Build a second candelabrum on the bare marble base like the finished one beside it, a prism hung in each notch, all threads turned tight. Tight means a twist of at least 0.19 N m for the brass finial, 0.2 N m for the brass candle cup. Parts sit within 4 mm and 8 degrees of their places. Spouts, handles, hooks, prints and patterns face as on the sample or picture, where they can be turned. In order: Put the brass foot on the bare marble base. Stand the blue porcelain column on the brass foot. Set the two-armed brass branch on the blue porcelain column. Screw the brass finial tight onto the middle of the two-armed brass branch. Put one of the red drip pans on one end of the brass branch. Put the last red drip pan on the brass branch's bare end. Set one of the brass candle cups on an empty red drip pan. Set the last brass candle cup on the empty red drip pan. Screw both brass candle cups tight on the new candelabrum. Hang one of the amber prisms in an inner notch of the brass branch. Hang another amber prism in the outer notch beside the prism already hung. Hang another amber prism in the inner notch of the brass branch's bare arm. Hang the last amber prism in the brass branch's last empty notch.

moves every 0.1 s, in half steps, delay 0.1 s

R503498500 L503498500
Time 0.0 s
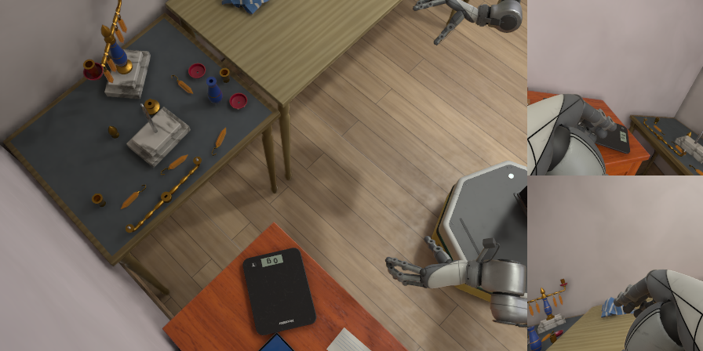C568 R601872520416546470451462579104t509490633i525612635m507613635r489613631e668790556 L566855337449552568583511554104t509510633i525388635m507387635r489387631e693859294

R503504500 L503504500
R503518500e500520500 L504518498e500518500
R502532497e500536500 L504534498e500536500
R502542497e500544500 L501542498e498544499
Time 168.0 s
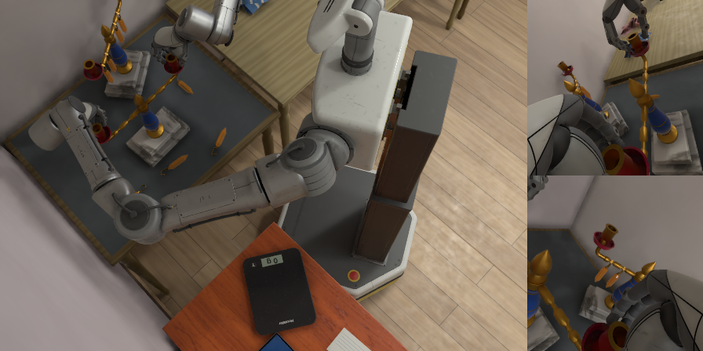C568 R408853485501600501404501526038t514523634i525578636m506577635r489578631e478790551 L357853428500600499488499401038t514476634i525422635m506422636r489422632e412797344

R505498504497386500500 L504498501502418501500
R502498504497388500500e528430516 L503500502502420501500
R500498503497406500500e504412495 L503500502502432501500
R498494503496424502500 L503498500502446501500
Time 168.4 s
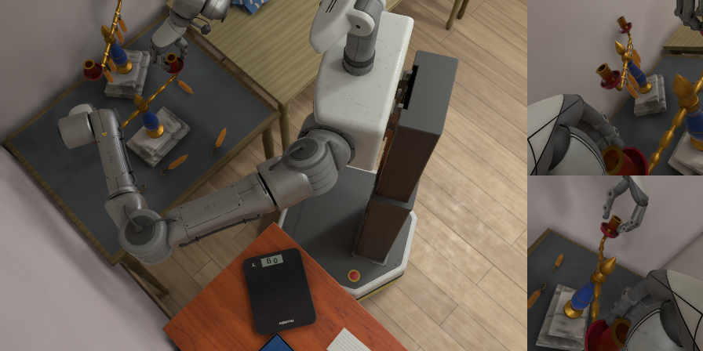C568 R409853485501600501415502447037t514524634i525577636m506577635r489578631e489781560 L358852429500600499546499411038t514476634i525422635m506422635r489422632e416795332

R498492503499434502500t500501500i500498500 L503498500502452501500t500501501m500501500r500501500
R499494502499434502500t501504500i500495500m500496500r500496500e476510485 L504500501502450501500t500497501i500504500m500504500r500505500
R501496498500426500500t501505500i500494500m500495500r500495500e476578495 L504498501502446501500t501493500i500508500m500505500r500506500
R504498501498422499500t501505500i500494500m500495500r500495500 L503498502500444500500t501494500i500505500m500505500r500506500
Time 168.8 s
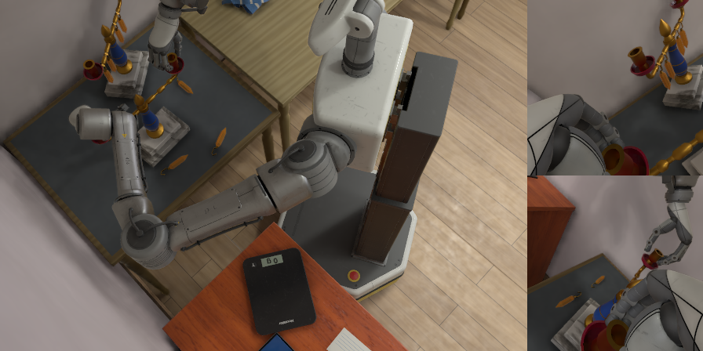C568 R408853486500600501452501412032t515526634i525574636m506575635r489576631e487772557 L358852429500600500575500434034t514475635i525425636m506425636r489425632e416798331

R504498501498442499500t501505500i500494500m500495500r500495500 L502498504499458502500t501495500i500500499m501500500r500506500
R503498500498470499500t501504500i500498499m501500500r500495500 L503498500499478502500t501496500e495500514
R504498498501492498500t500503499i499494498m501498499r500495500 L504498498500496500500t500496499i500503499m500502499
R506498499501506498500t502517495i498487496m500495498r500495500 L504496498500506500500t502479493i499514497m499508497r500502500
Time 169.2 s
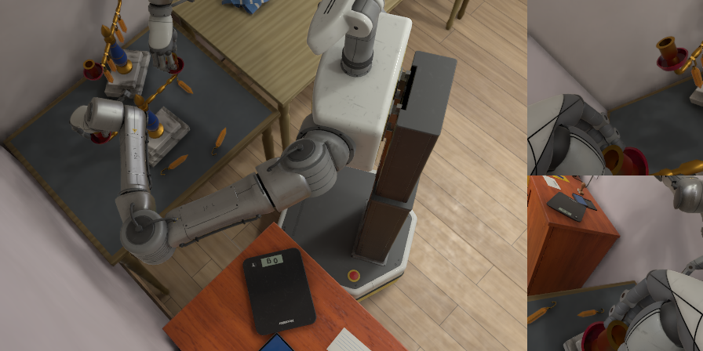C568 R408853485500600499486499401026t515530635i525572636m506572636r489569631e482783555 L358852429500600500590500456028t515470635i525426635m507426636r489432632e416800334

R504498501502534501500t503530488i498481494m499490496 L503498500500526500500t504465485i498523494m499513496
R503498502502564501500t504537484i498478492m499488496 L503498500500546500500t505458479i497526490m500514495
R504498501500578500500t504536485i497478492 L503496500500554500500t505459479
R503498500500578500500t504534486i496477492m500488496r500499500 L503498500500554500500t505460480i496526490m500514495r500501500
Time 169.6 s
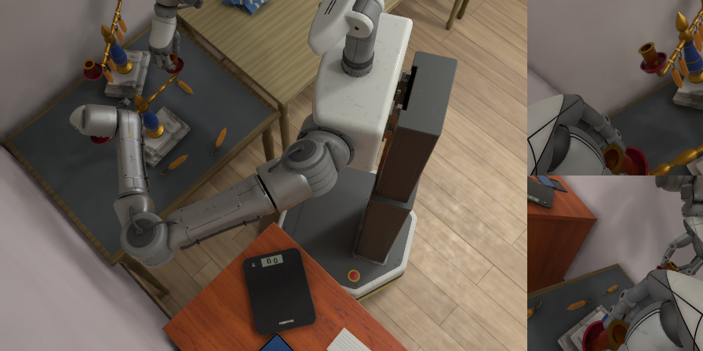C568 R408853486501600501449501414022t516533634i526570636m506571635r489565631e487777558 L358852429500600500573500432022t516466633i525428635m506429635r489434632e416797331

R504498498499574502500t503532487i496478493e514492508 L503498500500554500500t504463483i497525491m500513495
R504498498499574502500t502527490i497481494m501491497 L503498500500554500500t503468486i498522493m500512496
R504500498499584502500t502524491i498483494m501492497 L501498498498560499500t502471488i498520493m501511496
R504498498499598502500t501519494i498486496m501493498 L503498500498570499500t502476491i497517495m500509497
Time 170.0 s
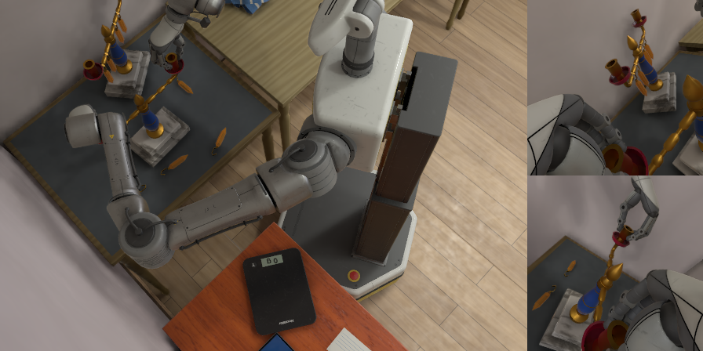C568 R408853485501600500414501448022t516533634i526570636m506571635r489564631e490777560 L358853429500600500545500411022t516466633i526429635m506429635r489434632e416794331

R504498498500606503500t501517495i498488496m500494498 L503498500500576500500t501478492i497516495
R502498497502610501500t501515495e437540457 L503498500500578500500t501479493i497515496m500508498
R502498497500612500500t501515496 L503498500500580500500t501480493
R501498498501606498500t501512496i498491497m500495498 L503498500498578499500t501483495i498512497m501506498e477508592
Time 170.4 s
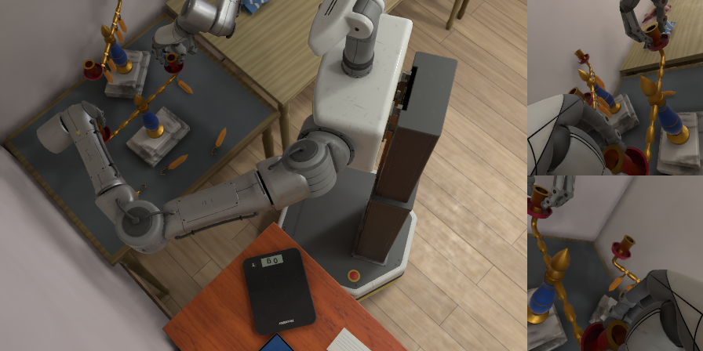C568 R408853485500600499403500525023t516532634i526570636m506571636r489564631e483789556 L357852429500600501490500400022t516467634i525428636m506429636r489434632e413795339

R501498498503572500500t500505499i499497499m500498499 L504498501498554499500t500493498i500505499m500503499
R504498498503534500500t500501500i500501500m500501500 L504498501499524502500t500499500i501500500m499500500
R506496499503508500500t500501500r500501500 Lt500500499i500499500m500499500r500499500
R506498499501490498500i500501500m500502500r500502500 L504498501497490500500i500499500m500498500r500498500
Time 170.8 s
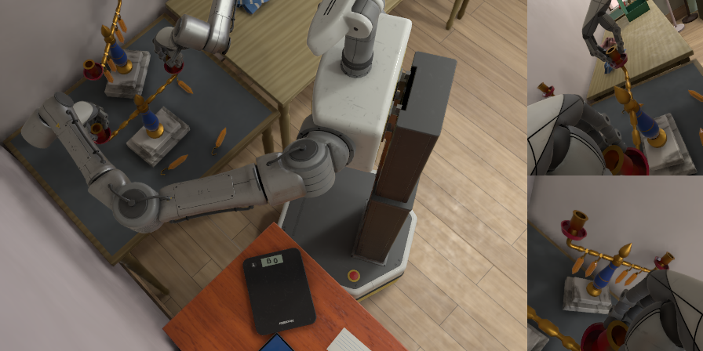C568 R408853485500600499423500564026t515530634i526571636m506572635r489564631e473792546 L357852429500600501459501409025t515469634i526428636m505428636r489434632e410796350

R503498500500452500500t500500499i500501500r500502500 L504498501497452500500t500500499i500499500r500498500
R504498501500416500500t500498500i500502500m500503500r500503500e558482552 L504498498499414502500t500501500i500497500m500497500r500497500
R506498502500402500500t499494500i500506500m500506500r500508500 L507498497500402503500t499506500i499493499m500494499r500493500e519480422
R506498502499406502500t499493500i499505500m500505500r500511500e558476550 L507496500502406501500m501495500r500490500
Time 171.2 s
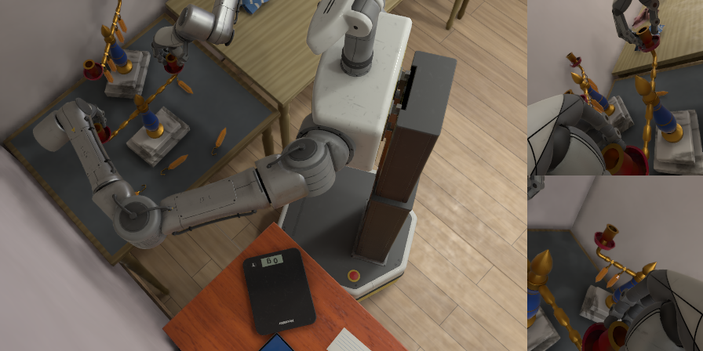C568 R408852485501600501404501527030t515528634i526574636m506575635r489567631e478790552 L357852428500600498500498400030t515470633i526425636m506425636r489431632e413794341

R505500504497408500500t499496500m500501500r500509500 L506502502503408500500i499497500m501497500e513514465
R499496504497406500500 L501496506503408502500i500501500m501500500e512552479
R500502503497406500500 L503500502502408504500t500498501i500501500m500502500r500504500e507574500
R502498501497416500500e497428490 L503498502502416504500t501495501i500504500m500506500r500506500
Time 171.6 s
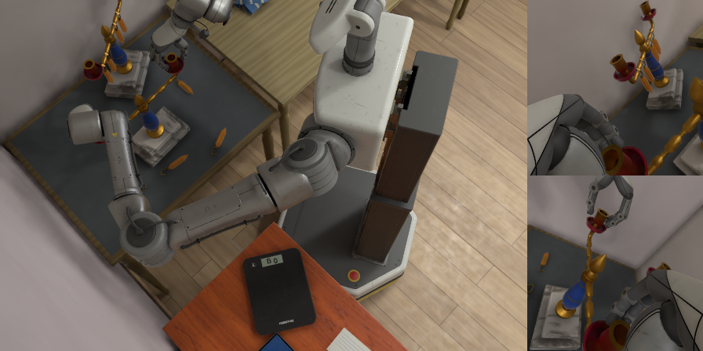C568 R408853485501600501409501459038t514523634i525578636m506578635r489578631e489783560 L358853429501600499563499423038t514476633i525421635m507421635r489422632e416796332

R500492503499428502500 L502496501502426504500t501491500i500507500m500509500r500506500
R499494504499434502500t500502500i500497500m500499500r500499500e476464478 L502498501500432503500t501496500i500510500m500505500r500506499
R499496502500430500500t501506500i500494500m500495500r500495500e477526488 L503496502500452500500t501496500i500504500m500501500
R501498498500422500500i500493500m500495500e470582490 L503498502500476500500t500496499m500503499r500503500
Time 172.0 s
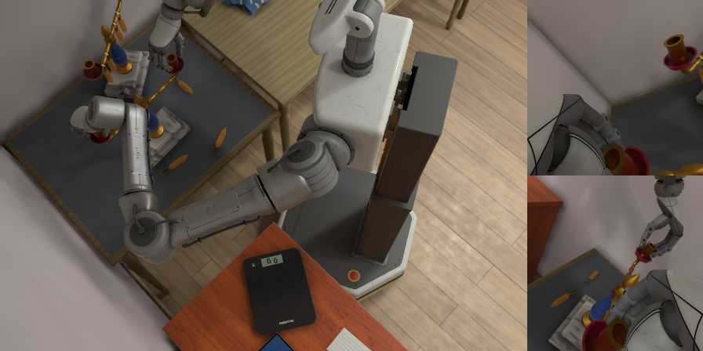C568 R408853486500600501444501417036t514525634i525576636m506577635r489577631e487771557 L358852429500600500594500465027t515470634i525428636m507427636r489431631e416805336

R504498498498424499500t501505500i500496500m500495500r500495500 L503498500499490502500t502478493i498510497m500508497
R504496498498450499500t501504500i499499499m500495500r500495500 Lt504465485i498518493m499513495
R505496496498478499500m500499499r500495500 Lt503470488i498515495m499511496
R506498499500498500500t500501500i499496499m500499499r500495500 L503496500500504500500t503467486i498517494m500512495
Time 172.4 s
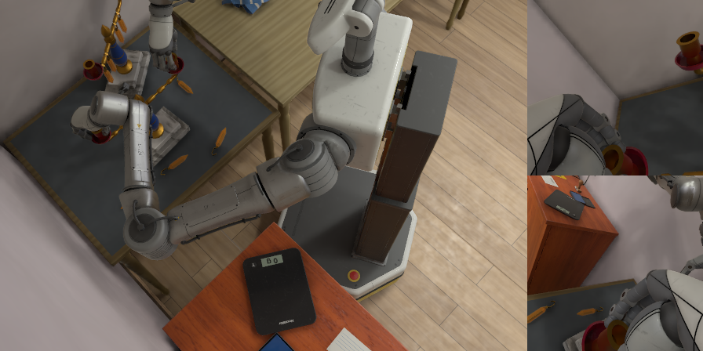C568 R408853486499600500485500401027t515530634i525573636m506572636r489570631e483783555 L358853429500600500596500472023t516467634i525429635m506428635r489433632e415806338

R506498499501514498500t502519494i499487497m500494497r500496500 L503496500500514500500t504464484i497520493m500514495
R503498500501546498500t504534486i498478493m500488496 L503496500500534500500t503466485i498519493m500513495
R502500501502574501500t505543479i497475490m500485494 L501496498500552500500t502474490i498514496m500511496
R504498501502582501500t505540481 L501496498500558500500t502474490
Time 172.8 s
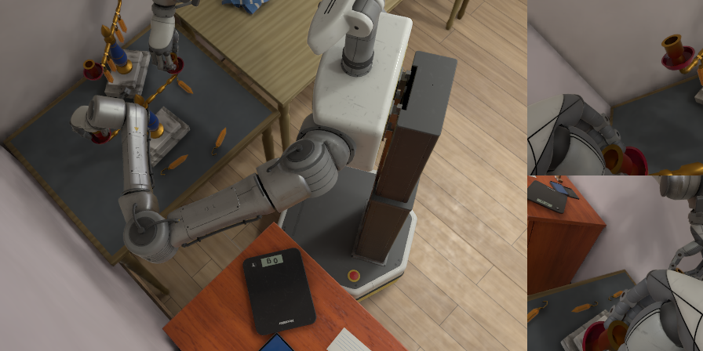C568 R408853486501600501463501407022t516533634i525570635m506572635r489566631e484781556 L358853429500600500590500456022t516467634i525429635m506428635r489433632e416805336

R504498498499578502500t504539482r500499500e524510518 L501496498502558501500t502472489i498515495e502476484
R504498498499578502500t504535484i498476491m500486495e523576519 L501498498502558501500t503469487i498518494m500513495
R504498498499586502500t503533486i499479493m500488496 L503496500500562500500t503469487
R503498500499596502500t503530488i499481494 L501496498498568499500t502470487i498517494
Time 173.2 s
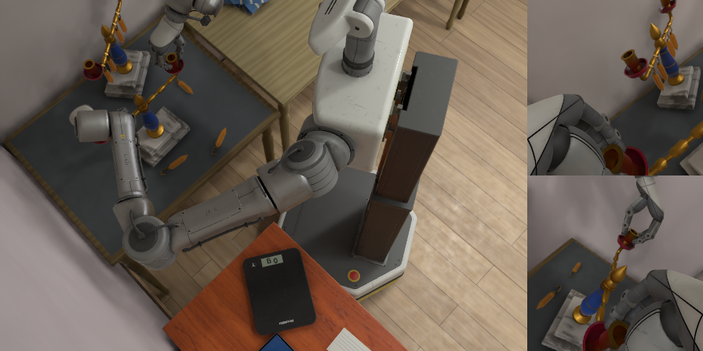C568 R408853485501600500417501444022t516533634i525570635m506572635r489565631e491784561 L358853429499600500562500422023t516467634i525429635m507427635r489433632e417800331

R501498498500600503500t502526490i497482494m501489496 L501498498500570500500t502470488
R501498498502586501500t501516495i498489497m500493498 L503496500501562498500t501481494i499510497m499508498
R501498498502552501500t500503499i499498499m500499499 L503496500501538498500t500497500i499502500m500501500
R503498500502522501500t500500499i500501500m499500500r500501500 L504496501500516500500t500501500i500499500m500499500r500499500
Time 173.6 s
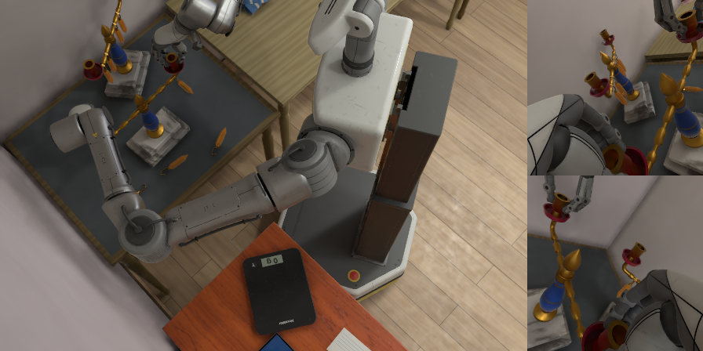C568 R408853485500600499400500505023t516532634i526570635m506572635r489565631e487796558 L358853429500600500521500402023t516467634i525428635m506427636r489433632e415797334

Rt500501500m500501500
Rt500501500i500501500m500501500r500502500 Lt500500499i500499500m500499500r500498500
R502498501t500499500i500501500m500501500r500502500 Lr500498500
Rt500497500i500504500m500504500r500504500 Lt500503500i500496500m500496500r500496500
Rt499492500i499507500m500506500r500509500 Lt499507500i500495500m500495499r500492500
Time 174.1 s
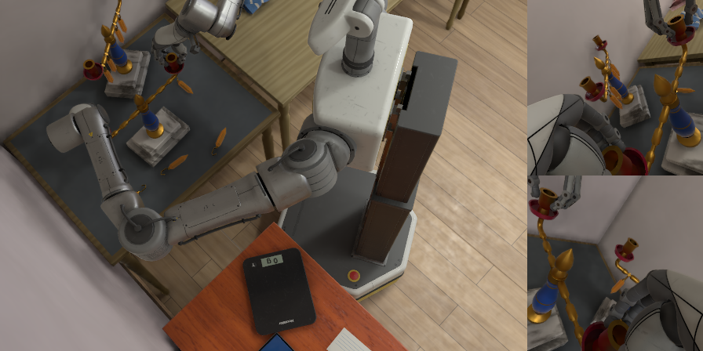C568 R408853485499600500400499510027t515530634i526573636m506574636r489567631e485798556 L358852429500600500517500401028t515470634i525427635m507425636r489431632e415797335

Ri499505500m501504500r500510500 Lm500497499r500492500
Rt499496500i499501500m501501500 Li500499500m500500499
Rt500503501i499497500m501497500r500496500 L503498500500502500500t500498500i500502500m500502500r500504500
R503498500500502500500t501507501i500494500m500494500r500491500 L502498501t501494501i500505500m500505500r500509500
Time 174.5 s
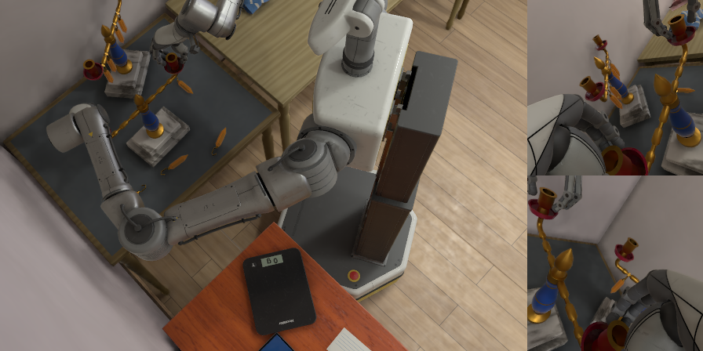C568 R408853485500600500400500510039t514523634i525578636m506579636r489577631e485798556 L358852429500600500517500401038t514476634i525422635m507421635r489422632e415797335

R502498501500504500500t502510500i500491500m500491500r500488500 L502498501500504500500t501491500i500508500m500508500r500511500
R502498501500504500500t501508500i500490500m500490500r500495500 L502498501500504500500t502490500i500510500m500510500r500506500
R502498501500504500500t500500499i500499500m500494500r500496500 L503498500500504500500t501494500m500510500r500505500
R503498500500504500500t502517495i499491497m500496498r500500499 L503498500500506500500t501485495i498507497m500503498r500499500
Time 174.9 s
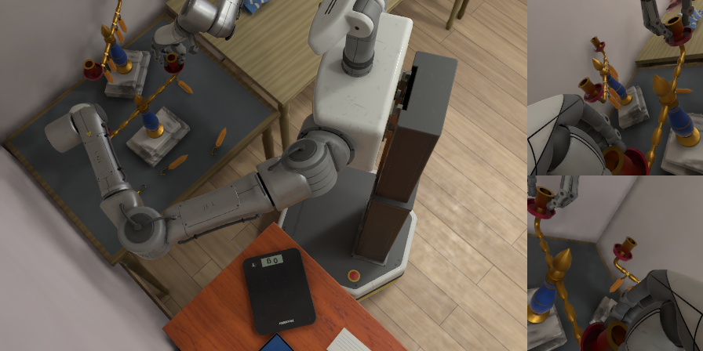C568 R408853485500600500401500512025t515530635i525571636m507572636r489566632e485798556 L358852429500600500515500401026t515470634i525429636m507428636r489433632e415797336

R504500501500506500500t504534486i497482493m499492495 Lt503468487i497515494m499507496
Rt505540482i497478491m499489494r500501500 L504500498500504500500t506456478i497522490m499511494
R503498500500508500500t504534486i497481493m500490496 L503498500500508500500t505458480
R500498500500520500500t504536484i497478491m500489495 L502496501499520502500t505459480i497526490m500515494r500502500
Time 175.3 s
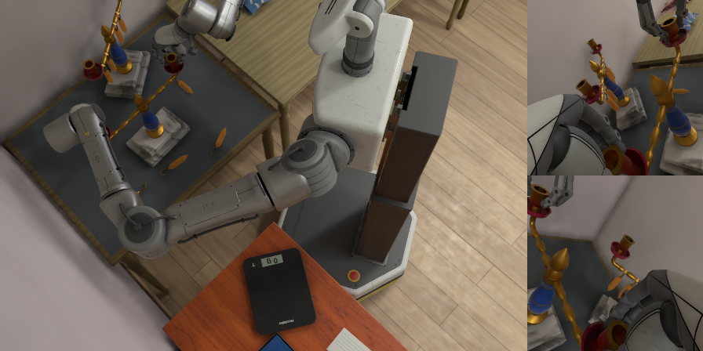C568 R408853485500600500401500515022t516533634i525571636m506571635r489565631e484798556 L358853429500600500511500401022t516467633i525429635m506428635r489432632e414797336

R500498500500532500500t505540481i497475490m500487495 L502496501499532502500t505459480
R500498500500538500500t505542479e470502476 L502498501500538500500t505459480
R501498498500538500500t505542479i496475490 L502496501500536500500t505459480i497525490
R500496500500524500500t505542479 L503496502500524500500t505459480
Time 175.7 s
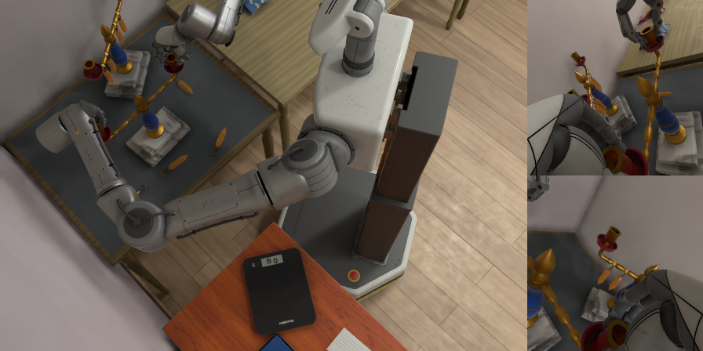C568 R408853485500600500406500535021t516533634i527570635m506571635r489566631e480799552 L358853429500600500491500400022t516467634i525430635m506428635r489434632e413799341

Rt505541480 Lt505459479
Rt505542480 Lt505459479
Rt505542480 Lt505459479
Rt503533486i497481493m500490496 Lt503468487i495518494m499512496
R502496501500502500500t501512497i499493498m500497499 L503496502t501489497i498506498m500504499
